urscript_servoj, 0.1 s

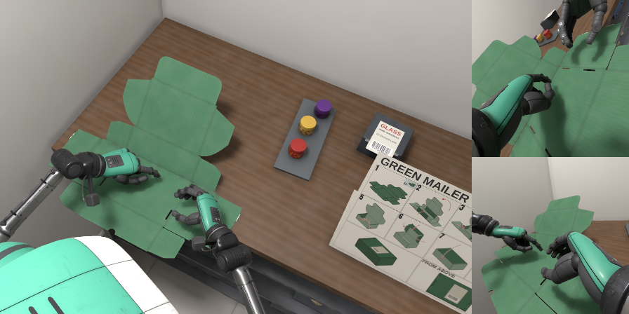R joints 21 23 -46 108 47 -26 31, 431 124 80, -4 83 -56, 90 27 34, 31, tips 15 24 124, 21 70 125, 4 69 125, -13 70 122, -28 73 109. L joints -4 42 6 117 61 -62 -26, 453 275 38, 15 -7 -99, -79 60 -16, 0, tips 32 -78 95, 29 -109 122, 5 -40 64, -10 -37 59, -22 -38 55. Torso joints 270. Base. Camera 39 -180 1124, 48 19 -85, 45 -89 5
servoj([0.3602, 0.4008, -0.8060, 1.8785, 0.8136, -0.4467, 0.5477]) # right
rq_move(173) # right
set_thumb([0.015, 0.024, 0.124]) # right
set_index([0.021, 0.070, 0.125]) # right
set_middle([0.004, 0.069, 0.125]) # right
set_ring([-0.013, 0.070, 0.122]) # right
set_little([-0.028, 0.073, 0.109]) # right
servoj([-0.0687, 0.7285, 0.1130, 2.0407, 1.0692, -1.0740, -0.4615]) # left
rq_move(255) # left
set_thumb([0.032, -0.078, 0.095]) # left
set_index([0.029, -0.109, 0.122]) # left
set_middle([0.005, -0.040, 0.064]) # left
set_ring([-0.010, -0.037, 0.059]) # left
set_little([-0.022, -0.038, 0.055]) # left
set_torso([0.270])
set_base([0.000, 0.000, 0.0000])

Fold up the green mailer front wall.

servoj([0.2670, 0.3762, -0.8582, 1.9547, 0.5850, -0.4171, 0.4593]) # right
rq_move(179) # right
set_index([0.021, 0.069, 0.125]) # right
set_middle([0.004, 0.070, 0.125]) # right
set_little([-0.028, 0.072, 0.109]) # right
servoj([0.0844, 0.7966, 0.0214, 1.9035, 1.2619, -1.1632, -0.6931]) # left
set_index([0.029, -0.110, 0.121]) # left
set_ring([-0.010, -0.037, 0.058]) # left
set_base([0.000, 0.000, -0.0002])
